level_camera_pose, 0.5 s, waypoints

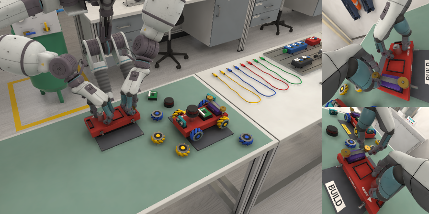R -253 704 783, 0 100 1, 88 0 -48, 37, tips 21 29 153, 34 87 155, 9 87 154. L -127 677 810, -2 100 -4, 33 4 94, 20, tips 22 -37 153, 34 -77 155, 9 -77 155. Base. Camera 780, -1 64 77, 100 1 0
R437676446500600501588500452037t500500500i500500500m500500500 L468669453498600496533504594020t500500500i500500500m500500500 B500500500

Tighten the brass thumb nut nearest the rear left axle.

R436679446500600500587500452045t499494501i500502500m499500499 L468669452495600499592505539000t503469488i498516494m499515493
